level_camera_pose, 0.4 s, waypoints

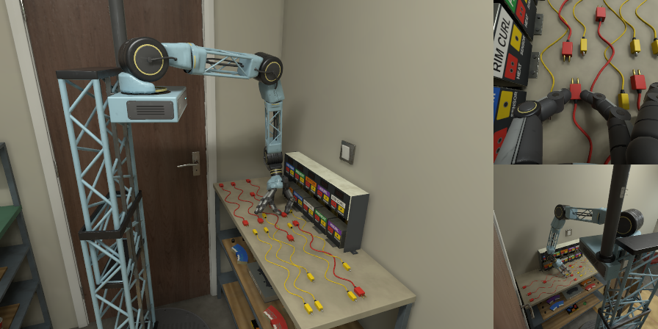R 189 714 1322, 16 83 -53, -96 0 -29, 15, tips 0 -20 175, 30 125 157, 0 18 177, -30 125 156. Base. Camera 737, 1 34 94, 100 -2 0
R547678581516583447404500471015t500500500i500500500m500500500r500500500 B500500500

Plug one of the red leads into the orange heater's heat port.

R547672582519583448406500466000t500523489i500501499m500465481
